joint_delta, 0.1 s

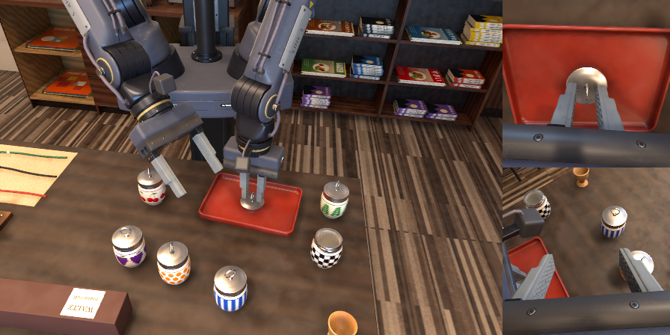R joints -9 41 5 111 -42 -8 4, 537 3 943, 52 53 -67, 72 -70 0, 75. L joints -13 51 -2 105 -34 33 20, 445 106 817, 0 1 -100, -38 -93 0, 22. Torso joints 530. Camera 1036 54 1371, -77 6 -63, 6 100 3

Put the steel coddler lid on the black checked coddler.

R501500501500500500500500 L500511496498497490503478
